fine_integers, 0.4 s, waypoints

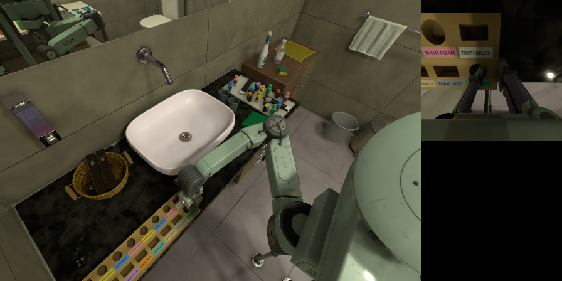R 574 56 31, 0 0 -100, -9 -100 0, 23. Base. Camera 377 283 864, 32 -53 -78, -81 -59 7
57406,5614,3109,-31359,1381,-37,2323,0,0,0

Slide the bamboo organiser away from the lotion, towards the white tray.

56074,-10082,3151,-31386,1409,-27,41,0,0,0
